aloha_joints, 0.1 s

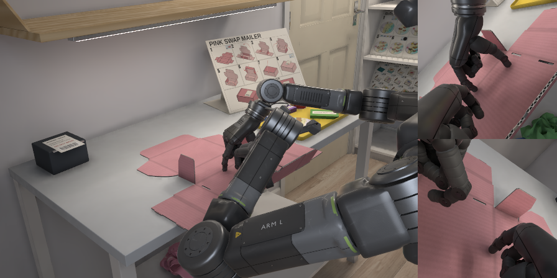R joints 83 24 -66 74 86 -67 -27, 608 -44 16, 1 0 -100, 35 94 1, 56, tips 15 -3 124, 14 93 125, 6 44 66, -10 40 58, -21 40 53. L joints 67 27 -57 122 35 -93 51, 485 30 41, 10 -4 -99, -93 36 -11, 34, tips 17 -12 109, 16 -78 108, 6 -43 74, -10 -40 66, -21 -39 59. Torso joints 171. Base. Camera -94 749 549, 66 -64 -39, -71 -71 -5
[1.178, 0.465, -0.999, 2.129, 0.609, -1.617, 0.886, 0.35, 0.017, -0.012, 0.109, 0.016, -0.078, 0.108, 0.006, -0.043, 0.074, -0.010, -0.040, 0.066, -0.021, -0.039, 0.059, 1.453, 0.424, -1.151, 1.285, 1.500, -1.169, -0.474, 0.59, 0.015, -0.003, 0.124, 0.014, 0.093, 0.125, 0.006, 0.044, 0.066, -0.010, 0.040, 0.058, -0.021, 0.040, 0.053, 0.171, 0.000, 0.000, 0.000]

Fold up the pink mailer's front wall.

[1.207, 0.438, -1.029, 2.065, 0.478, -1.639, 0.991, 0.28, 0.016, -0.020, 0.108, 0.016, -0.074, 0.107, 0.006, -0.043, 0.073, -0.010, -0.041, 0.065, -0.021, -0.040, 0.058, 1.427, 0.429, -1.155, 1.281, 1.500, -1.153, -0.494, 0.43, 0.015, 0.009, 0.125, 0.015, 0.084, 0.126, 0.006, 0.045, 0.064, -0.010, 0.041, 0.058, -0.021, 0.041, 0.053, 0.171, 0.000, 0.000, 0.000]
